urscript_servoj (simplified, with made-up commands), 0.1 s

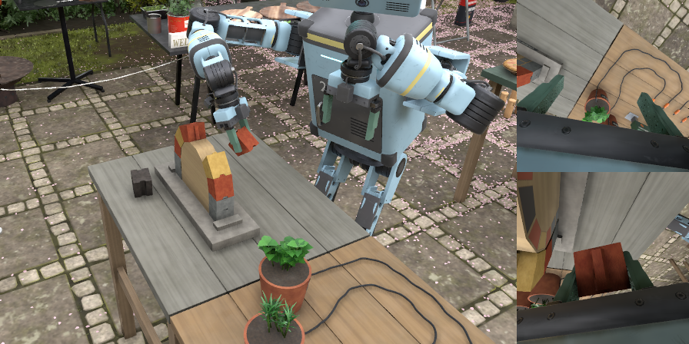R joints 121 36 -106 99 -63 66 131, 473 -98 1045, -10 37 -92, -97 -24 0, 55. L joints 120 41 -72 96 104 -115 60, 459 223 1219, 0 0 -100, 0 100 0, 110. Torso joints 476. Base. Camera 1400 750 1771, -64 -54 -55, -66 75 3
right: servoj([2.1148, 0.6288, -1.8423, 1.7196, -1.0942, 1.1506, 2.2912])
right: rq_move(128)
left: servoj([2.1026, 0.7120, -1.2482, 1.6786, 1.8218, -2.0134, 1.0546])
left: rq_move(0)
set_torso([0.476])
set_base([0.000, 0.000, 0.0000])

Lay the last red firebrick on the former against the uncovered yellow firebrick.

right: servoj([2.1194, 0.6713, -1.8302, 1.6812, -1.0574, 1.1108, 2.3478])
right: rq_move(151)
left: servoj([2.0990, 0.7126, -1.2499, 1.6786, 1.8203, -2.0117, 1.0530])
